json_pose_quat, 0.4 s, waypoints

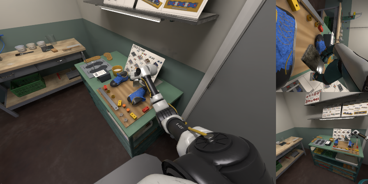R 655 -375 138, 55 -36 -75, 50 86 -5, 43, tips 16 15 124, 24 75 126, 6 72 125, -10 43 56, -22 42 51. Base. Head -30 45. Camera 67 -58 669, 61 -35 -72, -50 -87 -1
{"arm": {"position": [0.655, -0.375, 0.138], "rotation": [0.333, 0.236, 0.906, -0.112], "gripper": 0.043, "thumb": [0.016, 0.015, 0.124], "index": [0.024, 0.075, 0.126], "middle": [0.006, 0.072, 0.125], "ring": [-0.010, 0.043, 0.056], "little": [-0.022, 0.042, 0.051]}, "base": [0.000, 0.000, 0.000], "head": [-0.525, 0.784]}

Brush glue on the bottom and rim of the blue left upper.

{"arm": {"position": [0.655, -0.366, 0.142], "rotation": [0.334, 0.235, 0.906, -0.115], "gripper": 0.028, "thumb": [0.017, 0.046, 0.117], "index": [0.021, 0.057, 0.122], "middle": [0.006, 0.059, 0.121], "ring": [-0.010, 0.042, 0.056]}, "base": [-0.008, 0.091, 0.008], "head": [-0.522, 0.784]}
